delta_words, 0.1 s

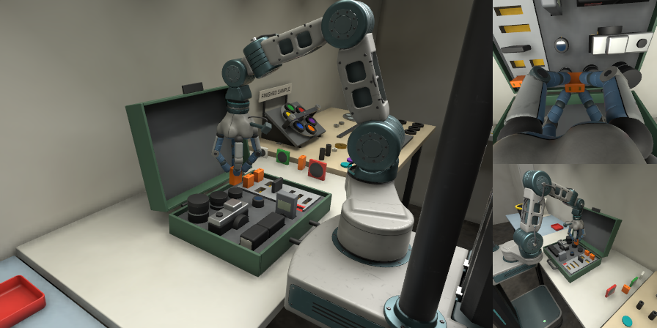R -13 405 966, 0 100 0, -99 0 -11, 28, tips 0 -24 157, 25 0 157, 0 23 157, -24 0 157. Base. Camera 563, 1 38 93, 100 -4 0

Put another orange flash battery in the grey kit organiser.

R right 39 down 10 away 37 ccw 2 close 15t500508497i487500495m500486494r514500494 B500500500
